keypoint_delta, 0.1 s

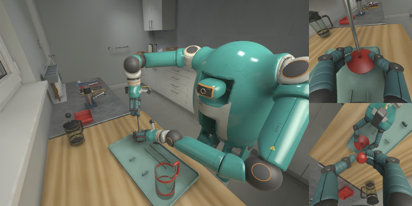R -100 361 621, 1 100 0, -15 0 -99, 22, tips 0 -19 144, 12 19 146, -12 20 146. L -96 490 615, -70 35 62, 71 21 67, 39, tips 0 29 145, 12 -27 147, -12 -27 147. Base. Camera 546, -2 45 89, 100 4 0

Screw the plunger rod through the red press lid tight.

R499500499498500482504500519t500504501i500495500m500494501 L501510498490502489511508509t500499501i500500500m500508499
